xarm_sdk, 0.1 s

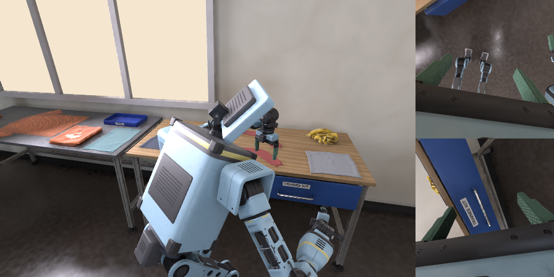R 518 -338 123, 76 41 -50, -47 -19 -86, 110. L 432 -27 403, 0 0 -100, 0 -100 0, 110. Base. Camera -440 -750 1031, 51 74 -44, 81 -58 -3
right.set_servo_cartesian([518.3, -337.6, 122.8, -120.1, 2.7, -63.1])
right.set_gripper_position(850)
left.set_servo_cartesian([431.6, -26.6, 403.3, -179.8, 0.3, 0.1])
left.set_gripper_position(850)
base.move(0.0, 0.0, 0.0)

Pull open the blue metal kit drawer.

right.set_servo_cartesian([531.1, -301.8, 111.3, -118.9, 3.1, -61.5])
left.set_servo_cartesian([431.6, -26.5, 403.4, -179.9, 0.3, 0.1])
base.move(0.0, 0.1, 0.0)
